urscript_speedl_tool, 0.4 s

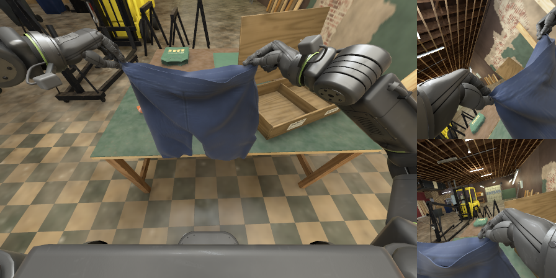R 101 165 369, -79 50 36, 22 -31 92, 0, tips 14 48 101, 20 38 104, 4 32 101, -8 36 47, -18 35 43. L -222 163 372, 38 77 52, -44 64 -62, 0, tips 12 -33 105, 18 -43 106, 3 -42 107, -10 -38 102, -23 -39 92. Base. Head 0 52. Camera 683, 0 79 61, 100 0 0

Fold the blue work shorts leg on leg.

speedl(in_tool([0.002, -0.005, -0.003, 0.00, 0.00, 0.00]), a=5) # right
rq_move(255) # right
set_thumb([0.000, 0.000, 0.000]) # right
set_index([0.000, 0.000, 0.000]) # right
set_middle([0.000, 0.000, 0.000]) # right
set_ring([0.000, 0.000, 0.000]) # right
set_little([0.000, 0.000, 0.000]) # right
speedl(in_tool([0.004, 0.002, -0.005, 0.01, 0.00, 0.00]), a=5) # left
rq_move(255) # left
set_thumb([0.000, 0.000, 0.000]) # left
set_index([0.000, 0.000, 0.000]) # left
set_middle([0.000, 0.000, 0.000]) # left
set_ring([0.000, 0.000, 0.000]) # left
set_little([0.000, 0.000, 0.000]) # left
set_base([0.000, 0.000, 0.000])
set_head([0.00, 0.00])
